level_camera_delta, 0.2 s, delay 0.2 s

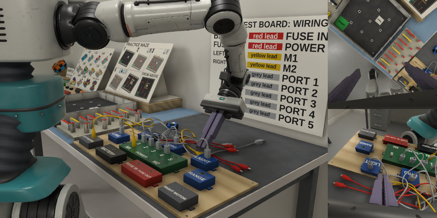R 114 321 822, -47 70 -53, -74 0 67, 3. L -353 33 1164, 0 100 0, 100 0 -4, 128. Base. Camera 364, 0 25 97, 100 0 0

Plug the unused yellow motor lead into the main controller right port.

R500513500500500500503 B500500500
